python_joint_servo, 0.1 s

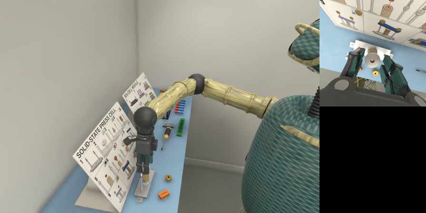R joints 95 0 93 102 95 92 73, 523 295 116, 0 0 -100, 49 -87 0, 52. Torso joints 617. Base. Camera 79 753 737, 56 -68 -47, -76 -65 3
arm.servo_j([1.653, -0.005, 1.621, 1.774, 1.658, 1.601, 1.275])
arm.gripper.move(0.052)
torso.move(0.617)
base.move(0.000, 0.000, 0.000)

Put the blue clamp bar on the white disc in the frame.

arm.servo_j([1.668, 0.002, 1.652, 1.774, 1.679, 1.629, 1.270])
torso.move(0.620)
